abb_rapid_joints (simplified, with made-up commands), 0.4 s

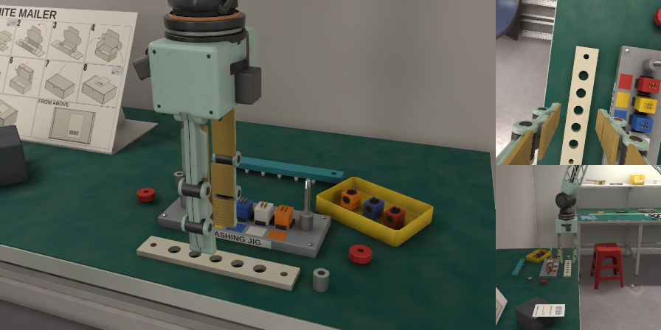R joints 34 45 111 0 24 56, 632 -399 66, 0 0 -100, 100 0 0, 57. Torso joints 157. Camera 109 -652 416, 84 33 -42, 36 -93 -1
MoveAbsJ [33.5,44.7,111.2,-0.1,24.0,56.4], v10, fine, tool0;
g_MoveTo 56.5;
Set_torso [157.1];

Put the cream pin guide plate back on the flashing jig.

MoveAbsJ [33.5,47.0,111.1,-0.1,21.9,56.4], v80, fine, tool0;
